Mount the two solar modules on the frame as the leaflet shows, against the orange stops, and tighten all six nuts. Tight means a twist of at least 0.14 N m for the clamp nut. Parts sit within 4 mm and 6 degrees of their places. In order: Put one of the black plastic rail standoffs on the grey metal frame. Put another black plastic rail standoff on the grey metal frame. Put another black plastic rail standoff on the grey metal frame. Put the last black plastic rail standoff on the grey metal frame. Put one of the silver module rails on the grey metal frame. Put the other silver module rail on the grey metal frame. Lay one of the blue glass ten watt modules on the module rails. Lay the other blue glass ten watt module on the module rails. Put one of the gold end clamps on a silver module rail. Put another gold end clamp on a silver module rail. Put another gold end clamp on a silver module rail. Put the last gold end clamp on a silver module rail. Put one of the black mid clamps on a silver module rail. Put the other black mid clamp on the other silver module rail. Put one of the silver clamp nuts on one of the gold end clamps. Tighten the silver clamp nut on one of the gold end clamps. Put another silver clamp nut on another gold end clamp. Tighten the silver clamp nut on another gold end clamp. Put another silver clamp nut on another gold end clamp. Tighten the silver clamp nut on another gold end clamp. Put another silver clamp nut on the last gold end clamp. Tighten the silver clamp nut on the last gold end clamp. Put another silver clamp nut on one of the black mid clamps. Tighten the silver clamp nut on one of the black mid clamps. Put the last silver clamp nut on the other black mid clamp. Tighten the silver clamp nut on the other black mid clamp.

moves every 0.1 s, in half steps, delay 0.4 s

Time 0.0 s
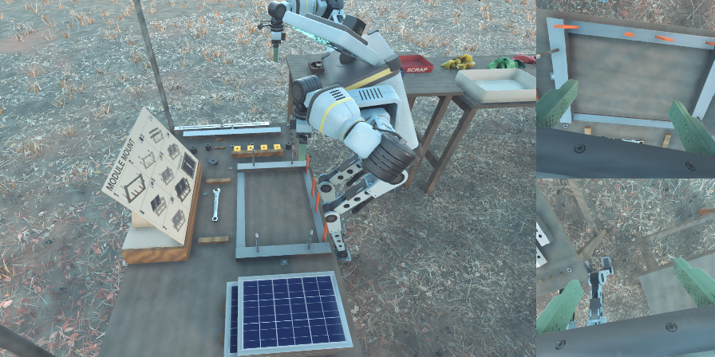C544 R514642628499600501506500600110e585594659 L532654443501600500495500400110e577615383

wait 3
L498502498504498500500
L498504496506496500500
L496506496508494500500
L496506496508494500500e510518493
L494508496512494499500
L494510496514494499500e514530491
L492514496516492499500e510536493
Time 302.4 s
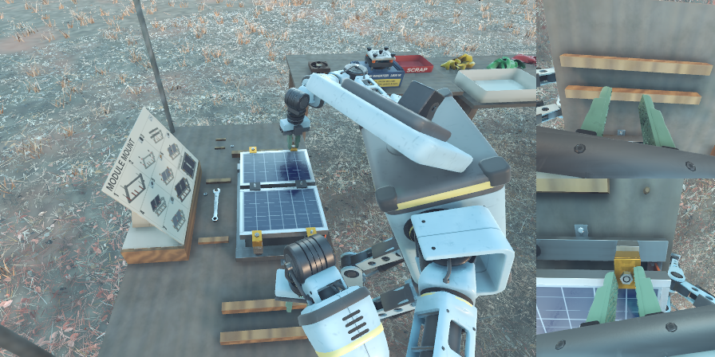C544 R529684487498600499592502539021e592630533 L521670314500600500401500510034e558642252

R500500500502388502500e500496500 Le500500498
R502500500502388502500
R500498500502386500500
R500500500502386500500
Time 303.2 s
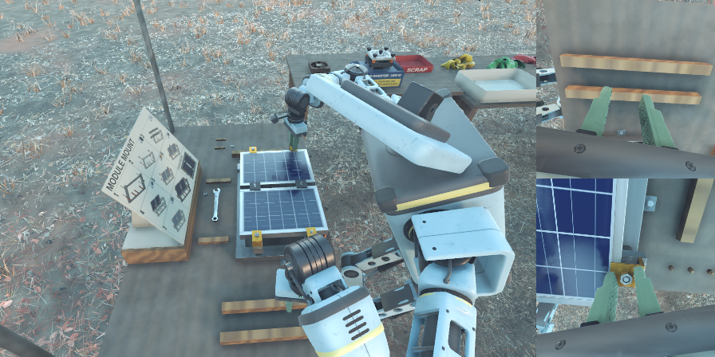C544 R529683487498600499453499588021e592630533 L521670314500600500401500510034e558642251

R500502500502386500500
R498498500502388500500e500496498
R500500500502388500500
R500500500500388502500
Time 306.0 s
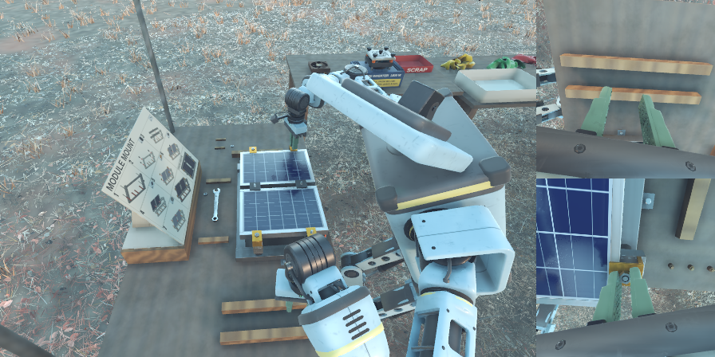C544 R529684487498600500474499597012e592630533 L521670314500600500401500510034e558642252

R496500498498614500500
R498500500498614500500
R498502500498614500500
R498502500498614500500e500494500 Le500498500
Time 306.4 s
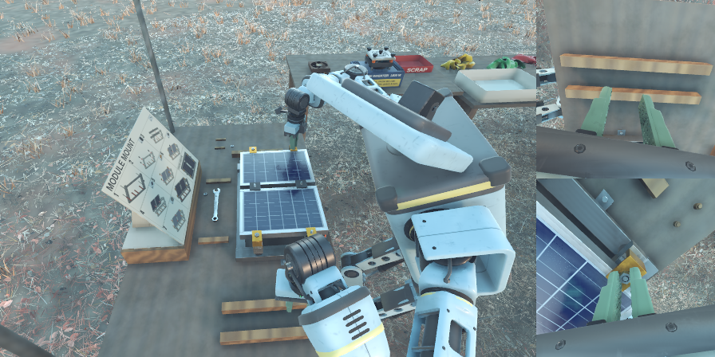C544 R529684487498600500554501584012e592630533 L521670314500600500401500510034e558642251

R498502500498614500500 Le498508500
R498502500500606500500
R498500500500568500500
hold
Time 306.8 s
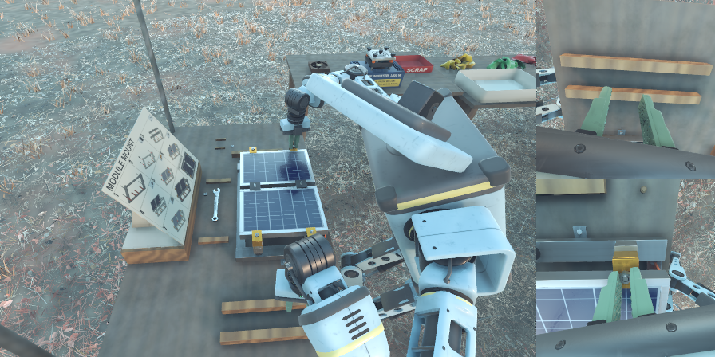C544 R529684487498600500599502516012e592631533 L521670314500600500401500510034e558642251

hold
hold
R500500500500454500510
R500500500500408500509e502496500
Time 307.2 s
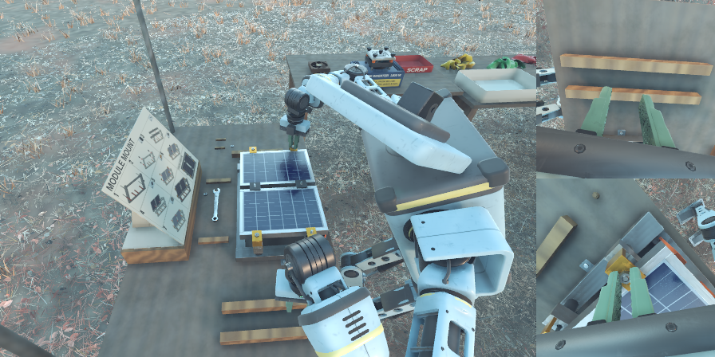C544 R529684487498600500586501448012e592630533 L521670314500600500401500510034e557643252

R500502500500388500500
R500500500500386502500
R500502500500386502500
R500498500502388502500
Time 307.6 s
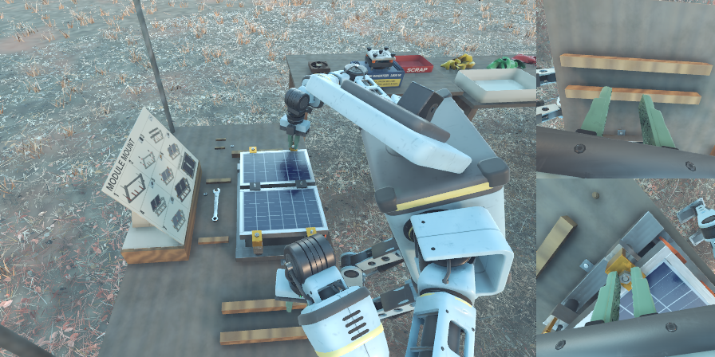C544 R529684487498600500591502458021e592630533 L521670314500600500401500510034e557643252

R500500500502388500500e500496498
R500500500502388500500
R500500500502386500500
R500500500502386500500
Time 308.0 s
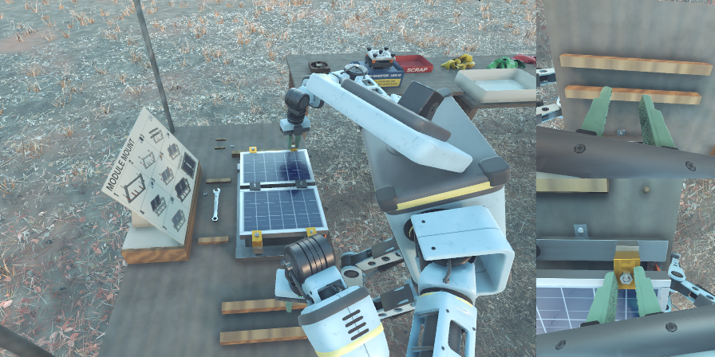C544 R529684487498600499592503539021e592630533 L521670314500600500401500510034e558642252

R500498500500388500500e500496500 Le500500498
R500500500500388500500
R500500500500388502500
R500500500500386502500
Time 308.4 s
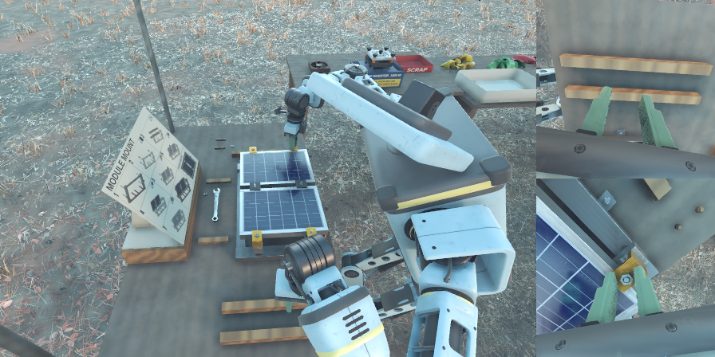C544 R529684487498600500533501594021e592630533 L521670314500600500401500510034e558642251

R500500500502388502500
R500500500502388502500e498496498
R500500500502386500500 Le498506502
R500500500502388500500
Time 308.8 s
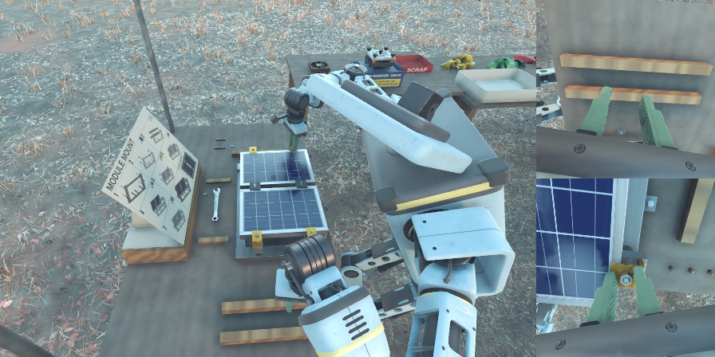C544 R529684487498600499452500588021e592630533 L521670314500600500401500510034e558642251

R500500500502386500500
R500498500500388502500e502496500 Le500498500
R500500500500388502500
R500500500500388502500
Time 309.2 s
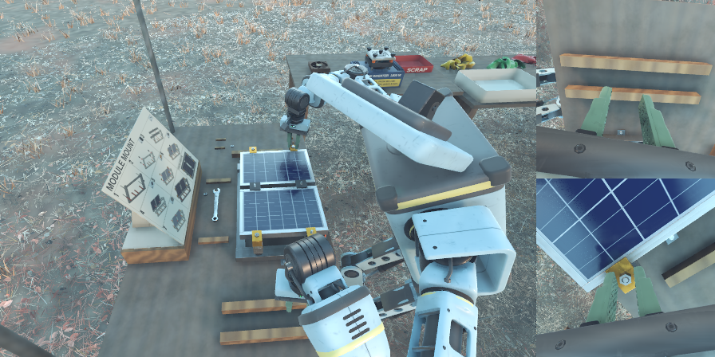C544 R529683487498600499403498524021e592630533 L521670314499600500401499510034e558642251

R500500500502386500500
R500500500502388500500
R500500500502388502500e500496500 Le500498500
R500500500500402502486
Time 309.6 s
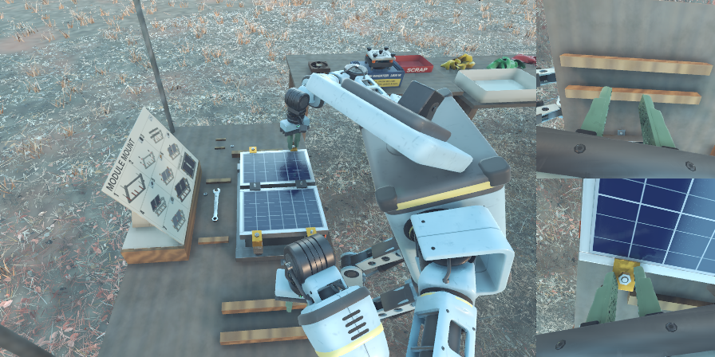C544 R529683487498600499417498444021e592630533 L521670314500600500401500510034e558642252

R500498500500480500500
R500500500500564498500
R500500498498604500500
R500500498498614500500e502496500 Le500498500
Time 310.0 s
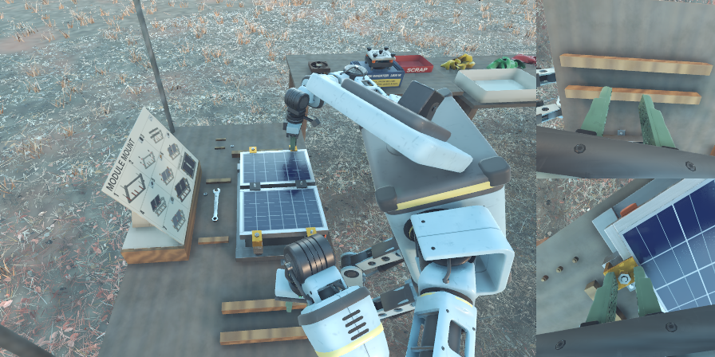C544 R529684487498600500486499401021e592631533 L521670314500600500401500510034e558642252

R500500498498614500500
R500500498498612498500
R500500498498614498500
R500500496498614500500
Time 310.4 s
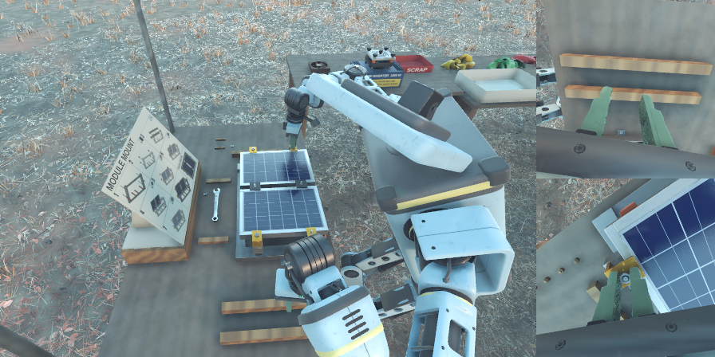C544 R529683487498600500463499407012e592631533 L521670314500600500401500510034e558642252

R500500496498612500500e500494500 Le500498500
R498500496498614500500
R498500496498614500500
R498500496496614500500
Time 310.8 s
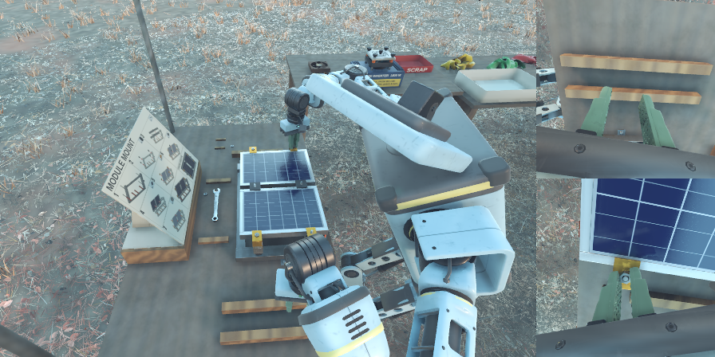C544 R529684487498600500406498465012e592631533 L521670314500600500401500510034e558642251

R498500496496612500500
R498500498498614500500e502496500
R498500498498612500500 Le498504502
R498500498498614500500
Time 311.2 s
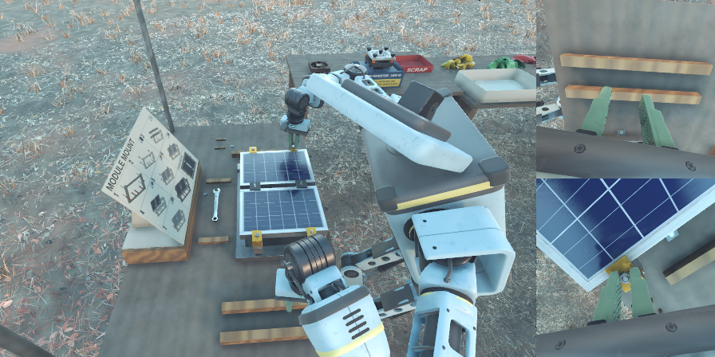C544 R529684487498600501411498546012e592630533 L521670314500600500401500510034e558642251

R498500498498614500500e500498500 Le498506500
R498500498498614500500
R498500498498612500500
R498500498498612500500
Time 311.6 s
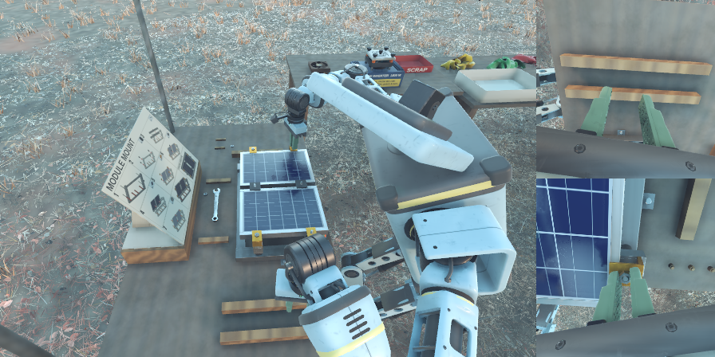C544 R529684487498600500474500597012e592630533 L521670314499600500401499510034e558642251

R498500498498612500500e502496498
R498500498498612500500
R498500500498614500500
R498500500498614500500
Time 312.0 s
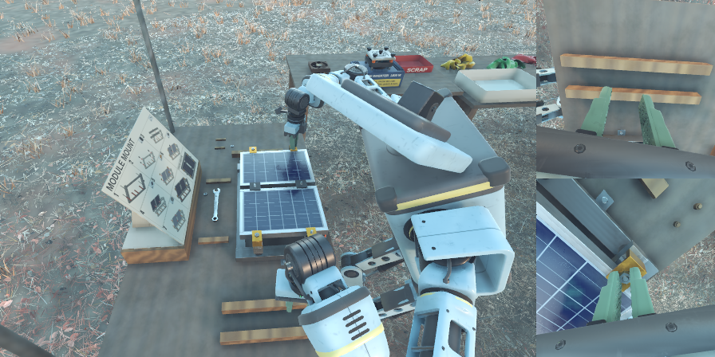C544 R529684487498600500554501584012e592630533 L521670314500600500401500510034e558642252

R498500500498612500500
R498500500500606500500e502496498
R498500500500568500500
hold
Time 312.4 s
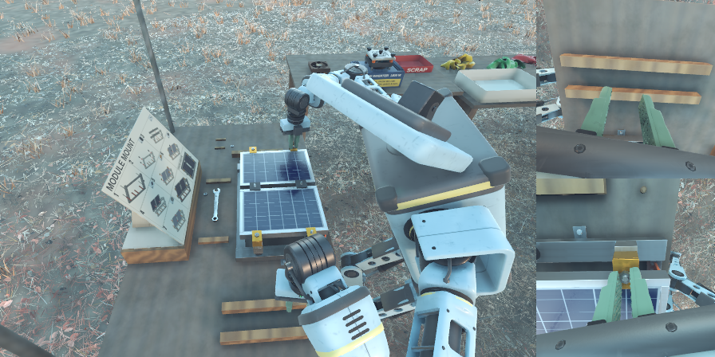C544 R529684487498600500599502516012e592630533 L521670314500600500401500510034e558642252

hold
hold
R500500500500454502510
R500500500500408502509
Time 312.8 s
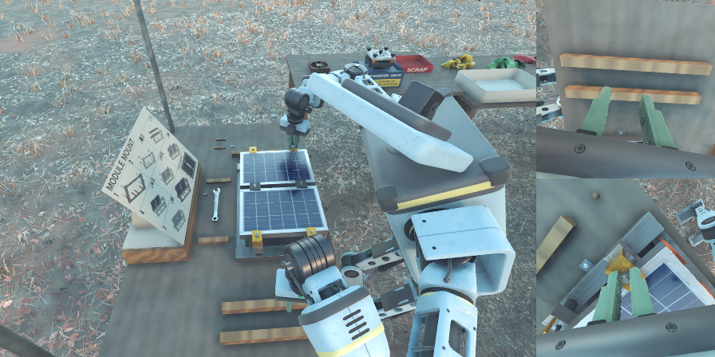C544 R529684487498600500586501449012e592630533 L521670314500600500401500510034e558642252

R500500500500388500500
R500500500502386500500e498496500 Le500500498
R500500500502386502500
R500500500500386502500
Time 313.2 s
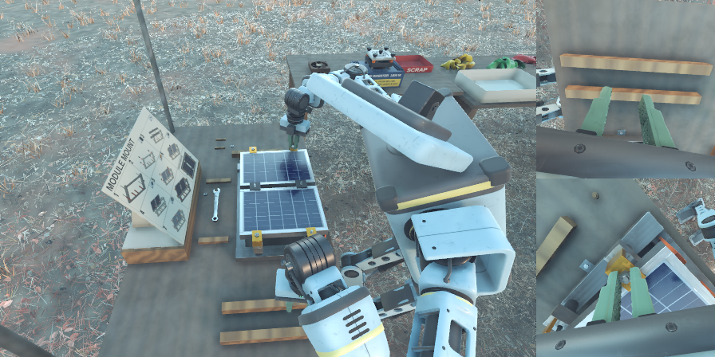C544 R529684487498600500591502458019e592630533 L521670314500600500401500510034e558642252

R500500500500388500500
R500500500502388500500e498496498
R500500500502386500500
R500500500502386502500
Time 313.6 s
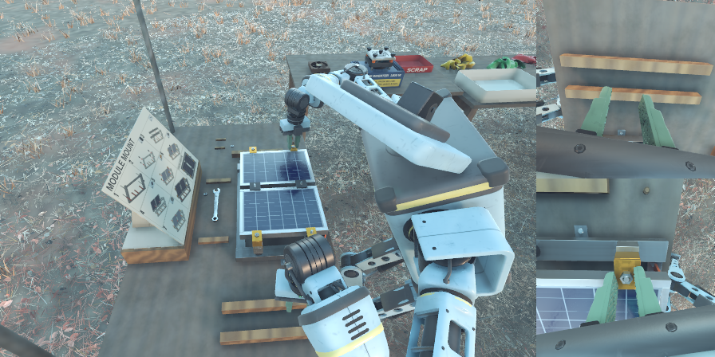C544 R529684487498600500592502539021e592630533 L521670314500600500401500510034e558642251

R500500500502388500500
R500498500502388500500e500496498
R500500500500388500500
R500500500500386502500
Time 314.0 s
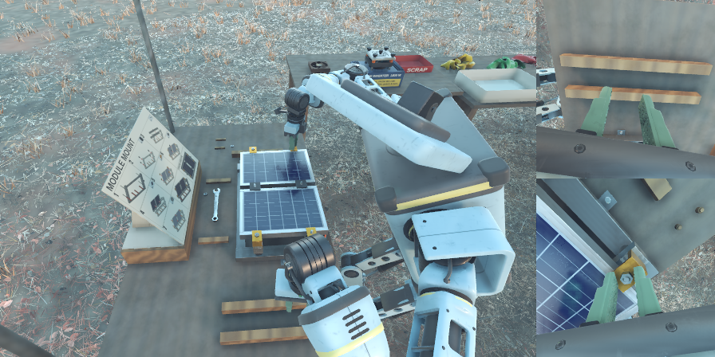C544 R529684487498600499533501595021e592630533 L521670314500600500401500510034e558642251

R500502500502388502500
R500500500502388502500
R500500500502386500500e498498498
R500498500502386500500 Le498510500
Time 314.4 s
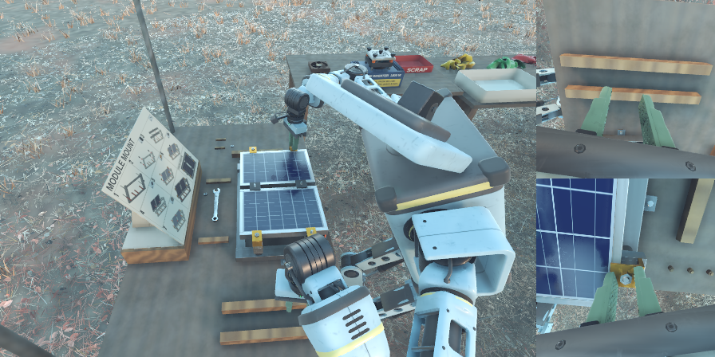C544 R529683487498600499452500588021e592630533 L521670314500600500401500510034e558642251

R500500500500388500500e500498498
R500500500500388500500
R498498500500388502500
R502502500502386502500
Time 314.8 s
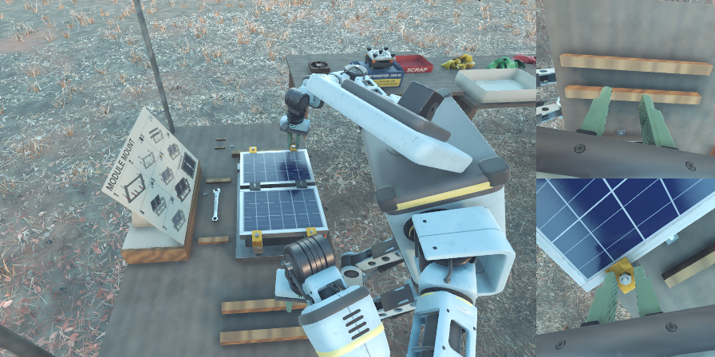C544 R529684487498600500403498523021e592631533 L521670314500600500401500510034e558641251

R500500500502388502500e502496500 Le500498500
R500500500502388502500
R500498500500386500500
R502500500500402500486
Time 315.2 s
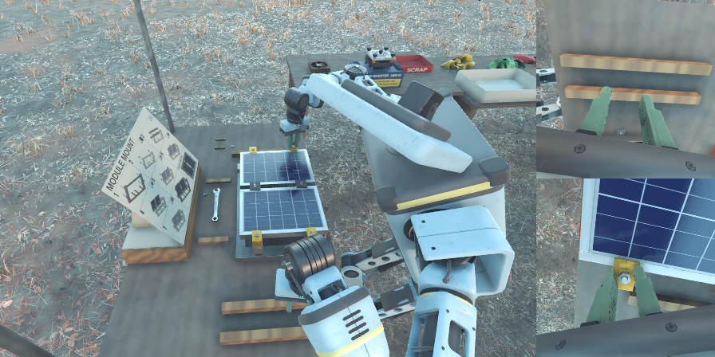C544 R529684487498600499417498444021e592631533 L521670314500600500401500510034e558642252

R498500500500478500500
R500500498500562500500e500496498
R500500498500606500500
R500500498498614500500
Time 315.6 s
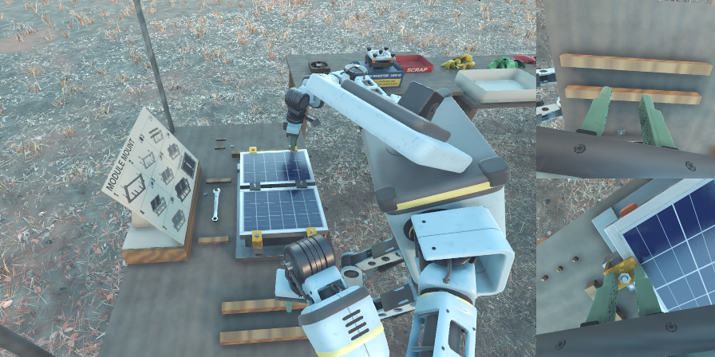C544 R529683487498600499486499401021e592631533 L521670314500600500401500510034e558642252

R500502498498614498500
R500502498498614498500e500494500 Le500500498
R500502498498614500500
R500502498498614500500
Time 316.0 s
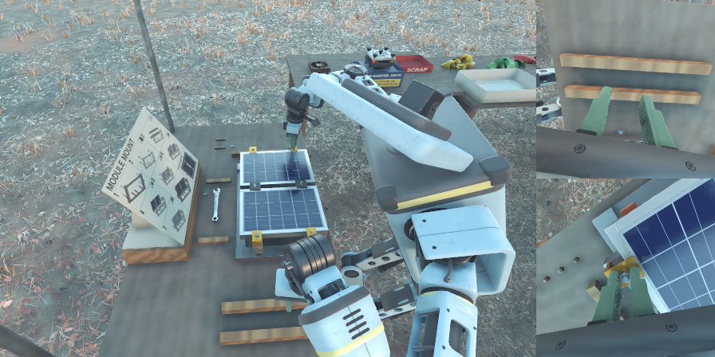C544 R529683487498600500464499407012e592631533 L521670314499600500401499510034e558642251

R500502498498612500500
R498502496498614498500
R498502496496614500500e500498498
R498502496496614500500 Le498508502
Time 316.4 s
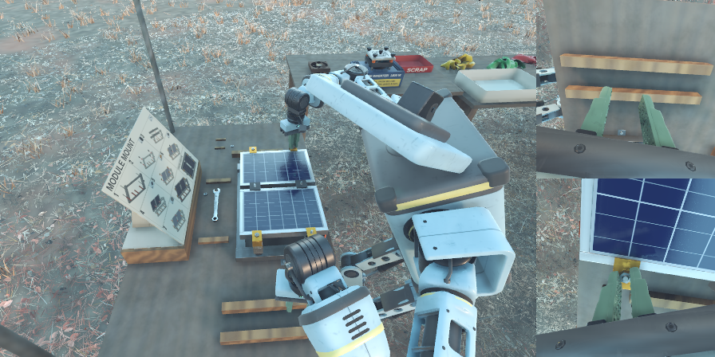C544 R529683487498600500406498465012e592630533 L521670314500600500401500510034e558642251

R498502498498614500500
R498502498498614500500
R498502498498612500500
R498502498498614500500e500498498
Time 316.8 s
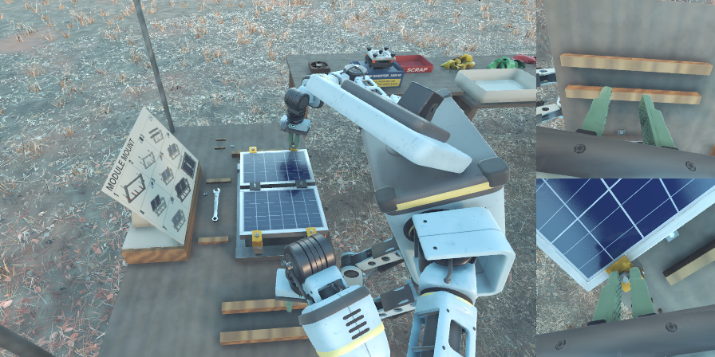C544 R529683487498600500411498546012e592630533 L521670314500600500401500510034e558642251

R498502498498614500500
R498502498498614500500
R498502498496614500500
R498502498498614500500e502496500 Le500498500
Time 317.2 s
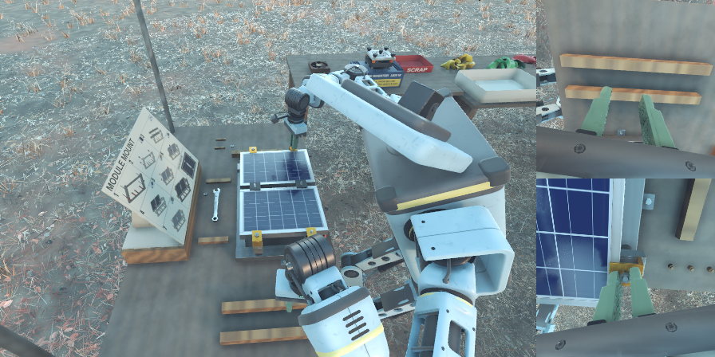C544 R529684487498600500474499596012e592631533 L521670314500600500401500510034e558643252

R498502498498614500500
R498502498498614500500
R498502498498614500500
R498502500498614500500e504498500
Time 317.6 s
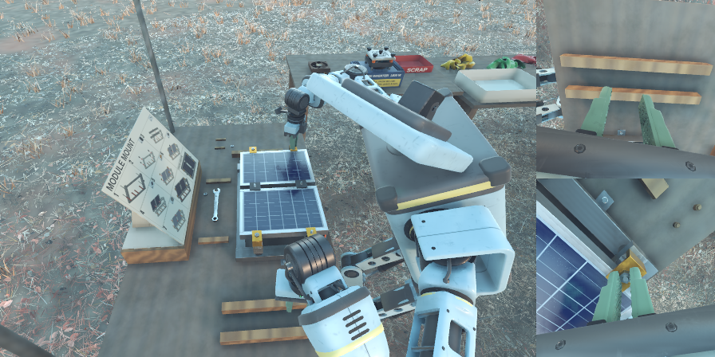C544 R529684487498600500554501584012e592631533 L521670314500600500401500510034e558642252

R498502500498612502500
R498502500498606500500
R498502500498568500500
R498502498500526500500
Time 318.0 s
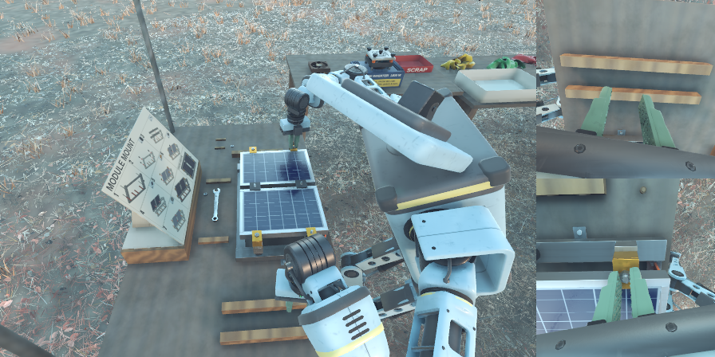C544 R529684487499600500599501516012e592630533 L521670314500600500401500510034e558642252

hold
hold
R500500500500500500500
hold
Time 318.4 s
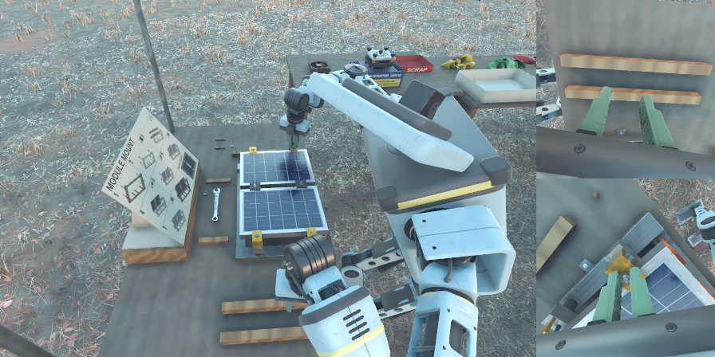C544 R529684487498600499586501449012e592630533 L521670314500600500401500510034e558642251

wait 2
R498500500500454502510
R498500498500410502509
R500502498500392500500
R502500500502390500500
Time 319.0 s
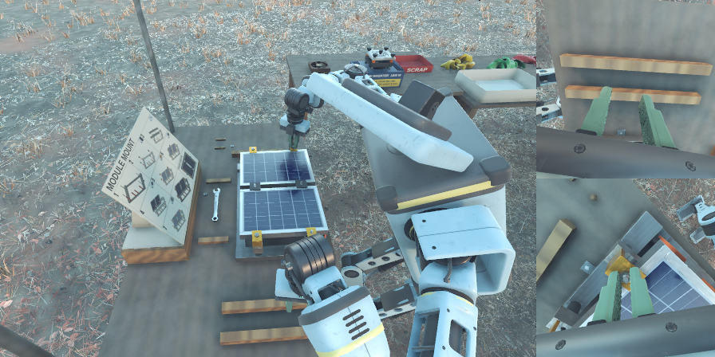C544 R529684487499600500585501447012e592630533 L521670314500600500401500510034e558642251

R500500502502388502500e502498502
R500500500500388500500
R500500500500386500500
R500500500502388500500
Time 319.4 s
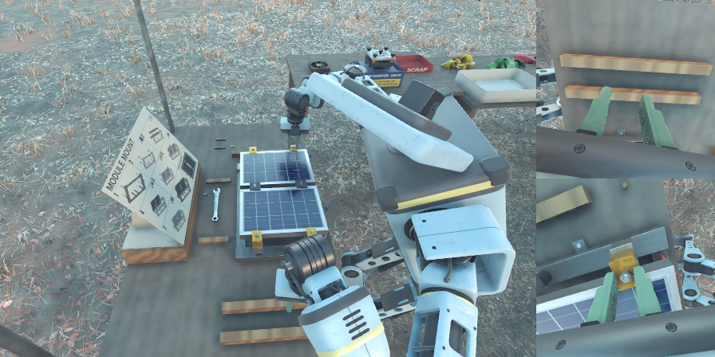C544 R529684487498600499600502506021e592631533 L521670314500600500401500510034e558642251

R500500500502386502500e500498502
R500500500500386502500
R500500500500388500500
R500500500502388500500
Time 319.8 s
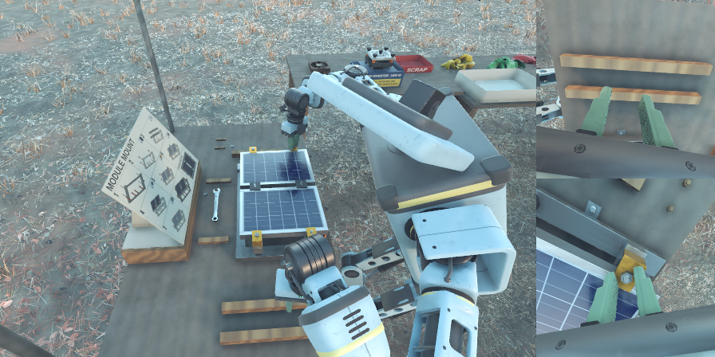C544 R529684487498600499562502578021e592631533 L521670314500600500401500510034e558642251

R500500500502388502500e500496500 Le500498500
R500500500502386502500
R500498500502386500500
R502500500502396500479
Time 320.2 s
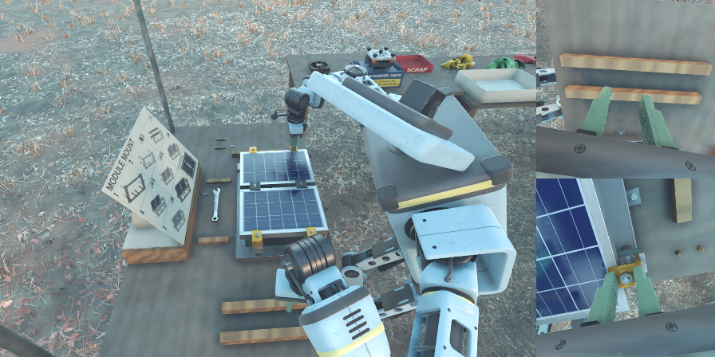C544 R529684487498600499484500599021e592631533 L521670314500600500401500510034e558641251

R500500500500470500500
R500500500498556500500
R500500500498602500500e500494500 Le500498500
R500500500500614498500
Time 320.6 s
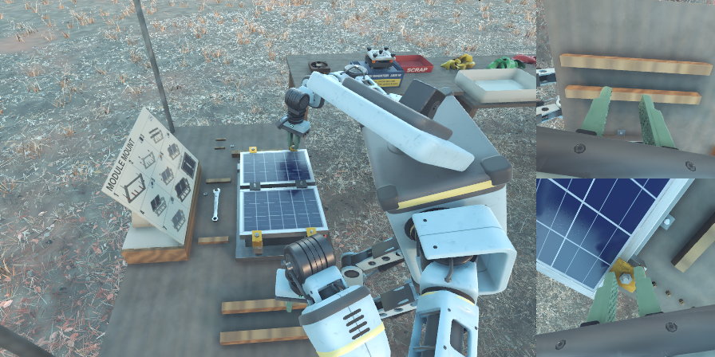C544 R529683487498600500417498555021e592631533 L521670314500600500401500510034e558641251

R500500500498614498500
R500500500498614500500
R500500500498614500500
R502500500498614498500e500496500
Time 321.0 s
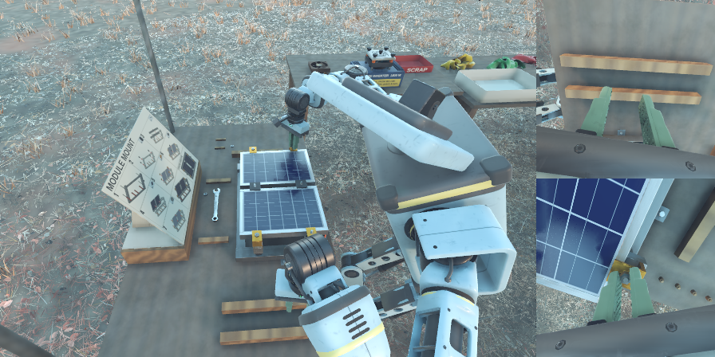C544 R529684487498600500444499583012e592631533 L521670314500600500401500510034e558641251

R502500498498614498500 Le498508500
R500500500500500500500 Le500500500
hold
hold
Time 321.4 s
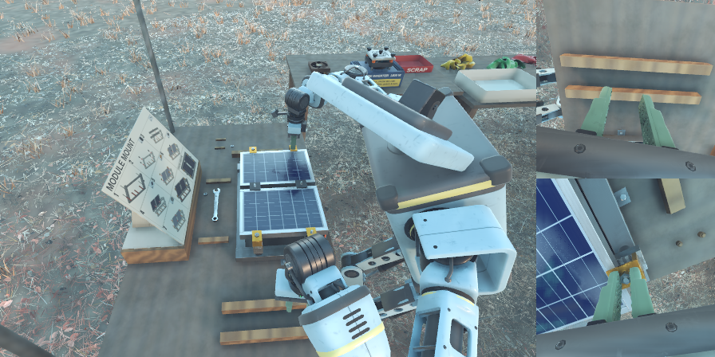C544 R529684487498600500524501597012e592631533 L521670314500600500401500510034e558641251

hold
hold
R500500500500500500500
R500500500500512500500
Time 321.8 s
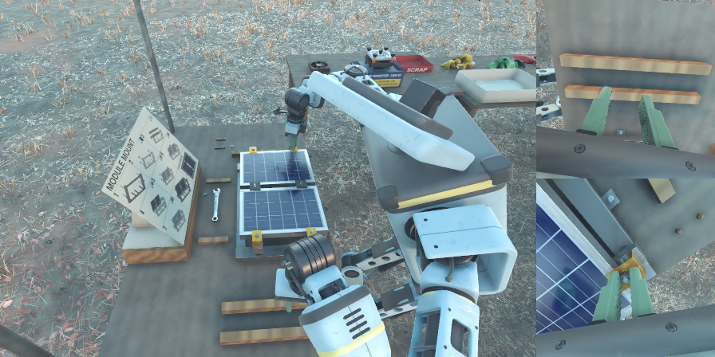C544 R529684487498600500535501594012e592631533 L521670314500600500401500510034e558641251

R500500500500522500500
R500500500500518500500
hold
R500500500500504500500
hold
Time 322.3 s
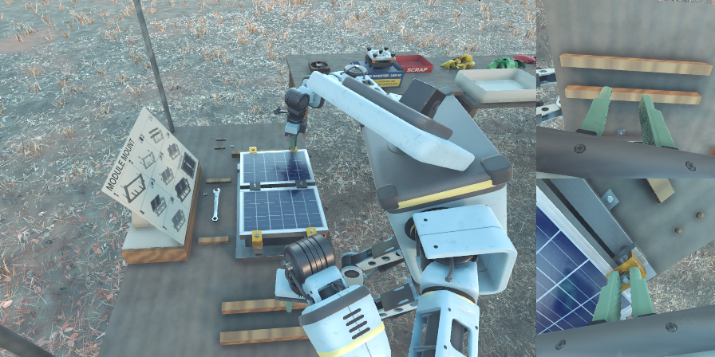C544 R529684487498600500539501592012e592631533 L521670314500600500401500510034e558641251

hold
R500500500500502500510
R500500500500502500509
hold
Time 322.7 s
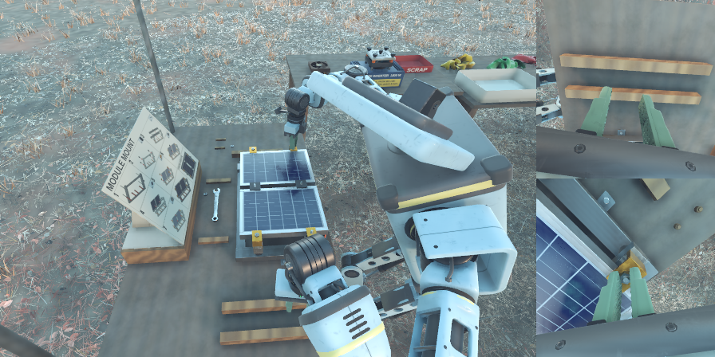C544 R529684487498600500544501590012e592631533 L521670314500600500401500510034e558641251

hold
R500496500
R498480504500498500500
R495464512500494500506
